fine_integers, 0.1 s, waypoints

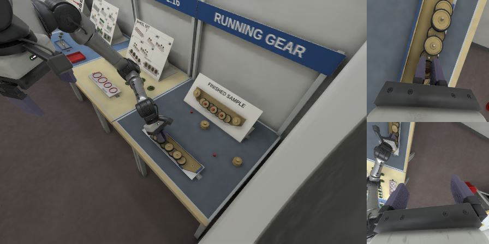R 496 37 537, 2 6 -100, 51 -86 -5, 94. L 477 339 65, 53 7 -84, 14 -99 0, 14. Base. Camera 894 21 799, -44 48 -76, 70 71 5
49567,3746,53689,-29759,-8146,-498,9400,47719,33873,6489,-29724,-2046,-8715,1379,0,0,0

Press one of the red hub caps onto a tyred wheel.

49598,3726,53720,-29758,-8146,-501,9400,47720,33873,5889,-29710,-2154,-8686,46,-22,-8,-1
